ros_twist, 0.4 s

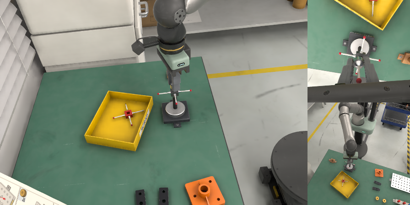R 668 124 127, 0 0 -100, 29 -96 0, 20. Camera 715 765 696, 2 -71 -70, -99 6 -8

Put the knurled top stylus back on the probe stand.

twist: {linear: {x: -0.002, y: -0.009, z: -0.005}, angular: {x: 0.00, y: 0.00, z: 0.00}}
gripper: {position: 0.000}
